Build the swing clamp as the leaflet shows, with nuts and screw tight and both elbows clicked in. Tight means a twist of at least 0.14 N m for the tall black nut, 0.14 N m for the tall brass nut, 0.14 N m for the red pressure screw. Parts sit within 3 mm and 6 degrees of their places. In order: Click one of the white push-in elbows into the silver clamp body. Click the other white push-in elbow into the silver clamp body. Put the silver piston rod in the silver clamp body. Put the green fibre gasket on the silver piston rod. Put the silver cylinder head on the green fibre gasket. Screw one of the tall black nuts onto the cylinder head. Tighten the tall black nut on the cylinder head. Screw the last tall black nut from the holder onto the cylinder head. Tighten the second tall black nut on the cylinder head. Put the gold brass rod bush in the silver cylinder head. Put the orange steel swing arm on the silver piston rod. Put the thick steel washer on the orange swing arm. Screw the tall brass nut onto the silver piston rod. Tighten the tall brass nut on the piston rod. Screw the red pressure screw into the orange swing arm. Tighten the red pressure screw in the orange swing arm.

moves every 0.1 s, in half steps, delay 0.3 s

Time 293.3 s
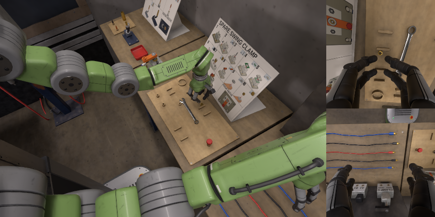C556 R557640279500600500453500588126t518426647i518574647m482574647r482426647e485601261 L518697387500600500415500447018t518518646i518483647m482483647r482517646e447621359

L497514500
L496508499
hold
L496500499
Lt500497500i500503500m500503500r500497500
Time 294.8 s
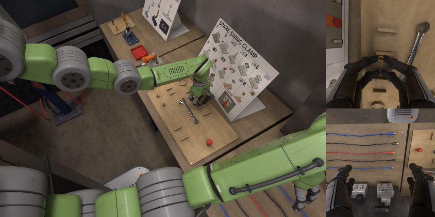C556 R557640279500600500453500588126t518426647i518574647m482574647r482426647e485601261 L518704387500600500415500448010t518513646i518487646m482492644r482508644e449620360

L495476503
L487452510500498500500
L468436531500490500500
L444434555500484500500i500506498m500501500r500499500
L426440574500478500500
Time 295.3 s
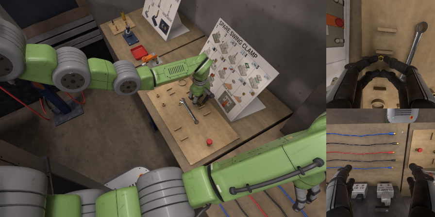C556 R557640279500600500453500588126t518426647i518574647m482574647r482426647e485601261 L518701388500600500415500448010t518513646i518487646m482492644r482508645e448621360

L419448584499476502500
L416452587499474502500
L415452589499474502500
L415454589500474503500
L416454587500474503500
